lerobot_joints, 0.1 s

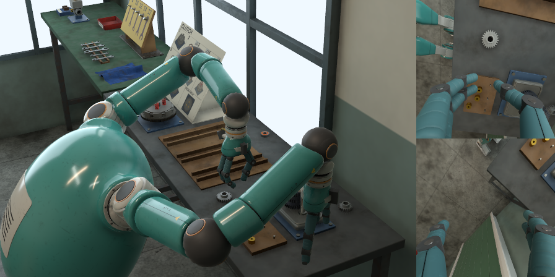R joints 156 108 -98 93 107 -113 -31, 430 -475 225, 0 1 -100, 65 76 1, 126, tips 0 -75 146, 12 74 147, -12 74 147. L joints 145 40 -87 101 -65 83 103, 415 -46 123, 1 1 -100, 97 23 1, 27, tips 0 23 146, 12 -22 147, -12 -22 147. Torso joints 328. Base. Camera -108 -1412 1070, 27 83 -49, 94 -33 -4
{"right_j1.pos": 155.9, "right_j2.pos": 108.5, "right_j3.pos": -98.4, "right_j4.pos": 93.5, "right_j5.pos": 107.4, "right_j6.pos": -113.4, "right_j7.pos": -30.7, "right_grip.pos": 100, "right_thumb_x.pos": 0.0, "right_thumb_y.pos": -74.9, "right_thumb_z.pos": 145.6, "right_index_x.pos": 11.5, "right_index_y.pos": 73.6, "right_index_z.pos": 146.7, "right_middle_x.pos": -11.5, "right_middle_y.pos": 73.6, "right_middle_z.pos": 146.7, "left_j1.pos": 145.3, "left_j2.pos": 39.9, "left_j3.pos": -86.6, "left_j4.pos": 101.5, "left_j5.pos": -64.5, "left_j6.pos": 83.3, "left_j7.pos": 103.1, "left_grip.pos": 22, "left_thumb_x.pos": 0.0, "left_thumb_y.pos": 22.6, "left_thumb_z.pos": 145.8, "left_index_x.pos": 11.5, "left_index_y.pos": -21.6, "left_index_z.pos": 146.8, "left_middle_x.pos": -11.5, "left_middle_y.pos": -21.7, "left_middle_z.pos": 147.2, "t1.pos": 328.2, "forward.pos": 0.0, "left.pos": 0.0, "turn_left.pos": 0.0}

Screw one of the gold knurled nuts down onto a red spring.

{"right_j1.pos": 155.9, "right_j2.pos": 108.4, "right_j3.pos": -98.3, "right_j4.pos": 93.4, "right_j5.pos": 107.4, "right_j6.pos": -113.4, "right_j7.pos": -30.7, "right_grip.pos": 100, "right_thumb_x.pos": 0.0, "right_thumb_y.pos": -74.9, "right_thumb_z.pos": 145.6, "right_index_x.pos": 11.5, "right_index_y.pos": 73.6, "right_index_z.pos": 146.8, "right_middle_x.pos": -11.5, "right_middle_y.pos": 73.6, "right_middle_z.pos": 146.8, "left_j1.pos": 144.6, "left_j2.pos": 32.0, "left_j3.pos": -88.5, "left_j4.pos": 95.0, "left_j5.pos": -65.9, "left_j6.pos": 80.5, "left_j7.pos": 104.7, "left_grip.pos": 22, "left_thumb_x.pos": 0.0, "left_thumb_y.pos": 22.7, "left_thumb_z.pos": 145.8, "left_index_x.pos": 11.5, "left_index_y.pos": -21.7, "left_index_z.pos": 146.8, "left_middle_x.pos": -11.5, "left_middle_y.pos": -21.8, "left_middle_z.pos": 147.2, "t1.pos": 328.0, "forward.pos": -0.1, "left.pos": 0.1, "turn_left.pos": 0.0}
